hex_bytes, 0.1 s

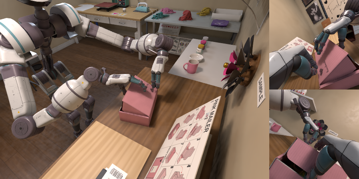R -32 573 619, 55 83 -9, 82 -55 -15, 113, tips 21 -8 154, 30 125 155, 6 125 155. L 91 561 657, -7 97 -22, 20 23 95, 0, tips 20 -51 152, 30 -65 155, 6 -64 154. Base. Camera 698, -4 67 74, 100 6 0

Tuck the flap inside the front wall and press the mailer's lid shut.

8008008008008008000D58008008008008008008008008008FC7F47878427EF7FDFFF800800800800800800800800800800800800
